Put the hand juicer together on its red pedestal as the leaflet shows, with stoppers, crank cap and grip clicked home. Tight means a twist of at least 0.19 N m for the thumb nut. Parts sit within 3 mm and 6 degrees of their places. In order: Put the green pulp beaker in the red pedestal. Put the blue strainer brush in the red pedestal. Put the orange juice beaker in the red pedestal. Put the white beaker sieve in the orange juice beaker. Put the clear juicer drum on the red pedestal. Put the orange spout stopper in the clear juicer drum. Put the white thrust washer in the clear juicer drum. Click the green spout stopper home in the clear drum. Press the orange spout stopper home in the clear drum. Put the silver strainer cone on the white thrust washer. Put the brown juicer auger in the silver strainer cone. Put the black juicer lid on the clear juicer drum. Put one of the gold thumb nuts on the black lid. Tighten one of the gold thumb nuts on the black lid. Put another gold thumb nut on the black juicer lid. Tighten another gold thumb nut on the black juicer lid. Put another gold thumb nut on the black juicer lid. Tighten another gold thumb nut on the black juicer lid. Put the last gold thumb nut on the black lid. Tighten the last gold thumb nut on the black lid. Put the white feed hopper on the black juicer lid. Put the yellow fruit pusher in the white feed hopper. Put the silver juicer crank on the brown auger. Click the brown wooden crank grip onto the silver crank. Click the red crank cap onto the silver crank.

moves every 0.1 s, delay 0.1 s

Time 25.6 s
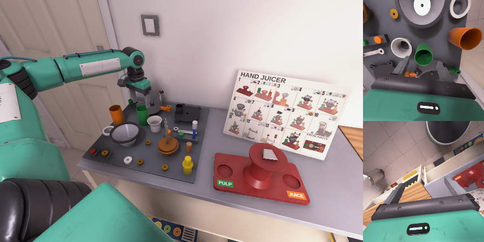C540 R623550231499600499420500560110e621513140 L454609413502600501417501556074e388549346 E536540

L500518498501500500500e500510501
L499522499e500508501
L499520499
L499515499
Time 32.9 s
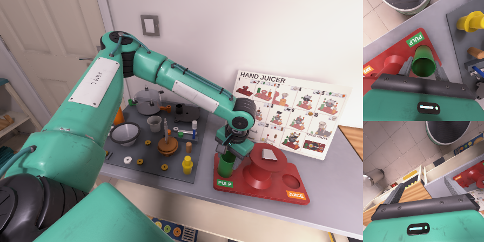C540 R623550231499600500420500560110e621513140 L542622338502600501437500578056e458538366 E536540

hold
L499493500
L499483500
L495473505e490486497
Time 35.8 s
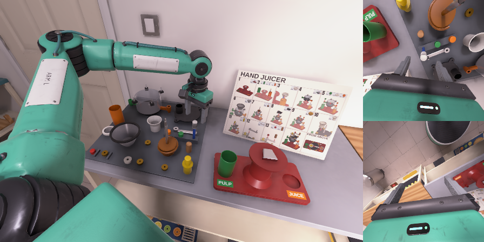C540 R623550231499600500420500560110e621513140 L515603378502600500429501570069e423536362 E536540

L499516499
L499519499
L499517499
L500513499e504502502
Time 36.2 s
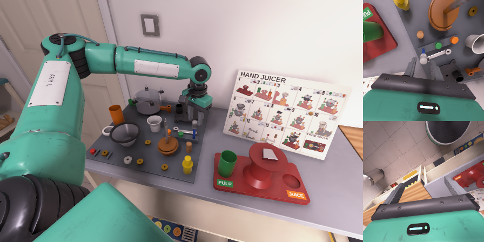C540 R623550231499600500420500560110e621513140 L515610378502600501429501570038e424539363 E536540

L500508499
L499504499
L499503500
L499502500
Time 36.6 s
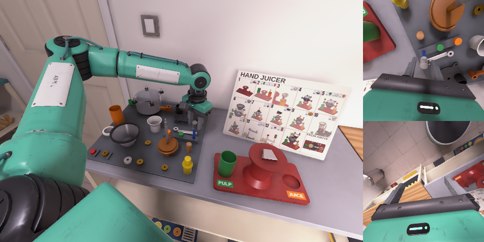C540 R623550231499600500420500560110e621513140 L515614378502600501429501570038e424540363 E536540

hold
hold
hold
L499499499500500500472
hold
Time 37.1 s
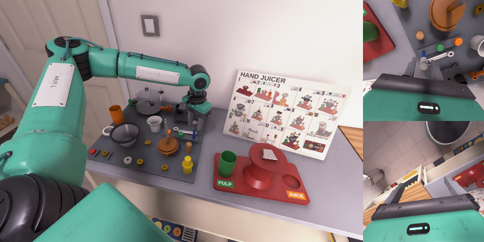C540 R623550231499600500420500560110e621513140 L515614378502600501429501570038e424540363 E536540

hold
hold
L500494500
L499484500
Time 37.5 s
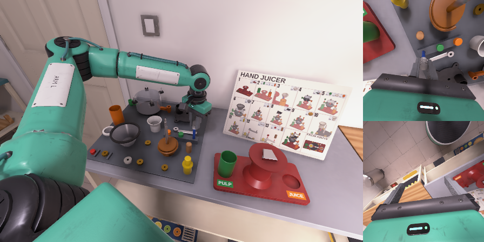C540 R623550231499600500420500560110e621513140 L515614378502600501429501570019e424540363 E536540

L503478498
L510477494500499500500
L524481489e524487503
L540488483e539486505
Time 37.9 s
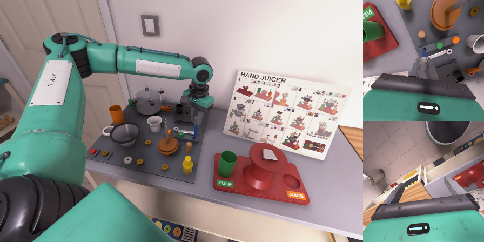C540 R623550231499600500420500560110e621513140 L519606377502600501428501570019e429536363 E536540

L552490478500499500500e552488506
L556491476e555491504
L556491475500499499500e557492501
L555491475e557492497
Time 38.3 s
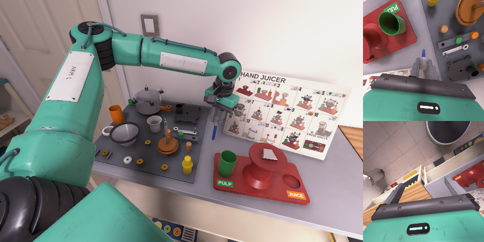C540 R623550231499600499420500560110e620513140 L538602368501600500428500569019e446531365 E536540

L555491476500499499500
L555491476
L555491476501499500500
L555491476501498499500e557497483
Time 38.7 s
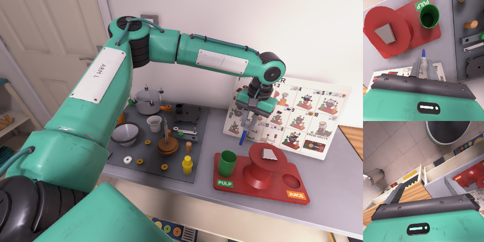C540 R623550231499600499420500560110e620513140 L563598357501600500427501568019e470529362 E536540

L555491476e555498480
L553491477500499499500e554501477
L542499482
L524513490
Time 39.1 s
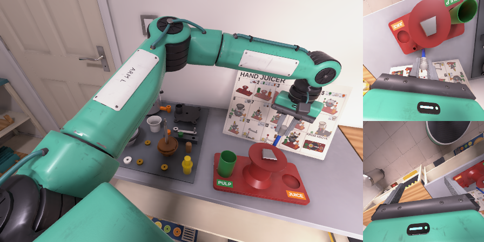C540 R623550231499600500420500560110e620513140 L588594346501600500425501566019e495528353 E536540

L509519496
L501516499
L499510500
L498507500
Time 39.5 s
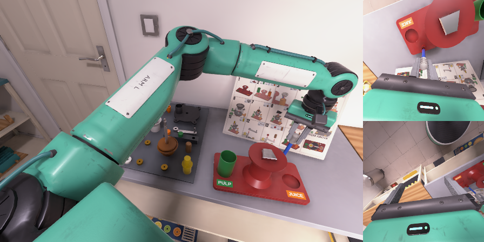C540 R622550231499600499420500560110e620512140 L595601343501600500425501566019e502533350 E536540

hold
L499500500
hold
hold
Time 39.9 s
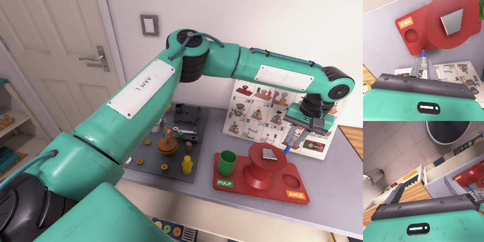C540 R622550231499600500420500560110e620513140 L595603343501600500425501566019e502534351 E536540

hold
hold
L498499500
L497499500
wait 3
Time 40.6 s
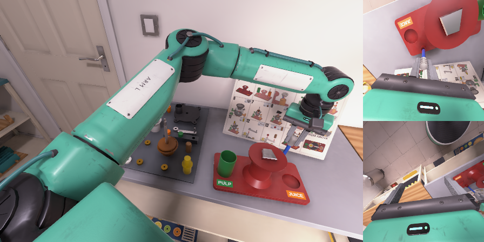C540 R622550231499600500420500560110e620513140 L595603343501600500425501566019e501534351 E536540

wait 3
L498501500500499500500
L498504500500499499500
L498506500
L499507500
L499508500
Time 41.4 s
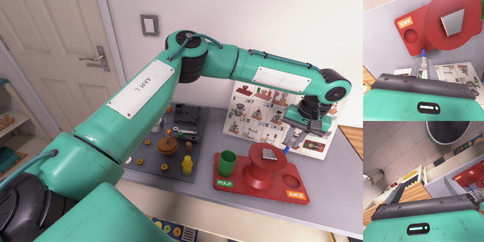C540 R622550231499600500420500560110e620513140 L595605343502600500424502565019e501535352 E536540

L498510499
L498511499e503503499
L499510500e504504499
L499507500
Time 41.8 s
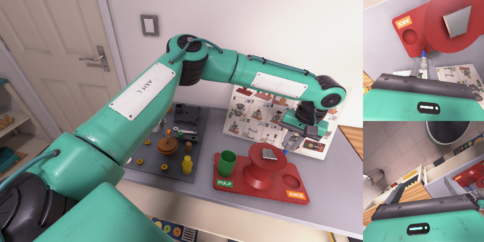C540 R622550231499600500420500560110e620513140 L595610343502600500424501565019e502537352 E536540

L498505499
hold
hold
L499500500500500500540
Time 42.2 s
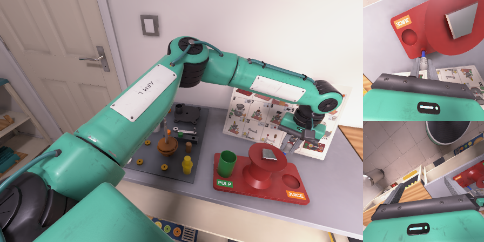C540 R622550231499600500420500560110e620513140 L594612343502600500424502565019e502538352 E536540

L499500500500500500540
L499499500500500500540
L499498500500500500524
hold
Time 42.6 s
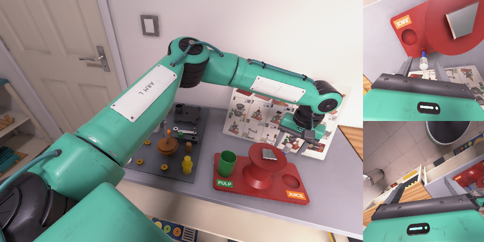C540 R622550231499600500420500560110e620513140 L595613343502600500424501565068e502538352 E536540

L498499499
L498498499
L498488500
L496478501
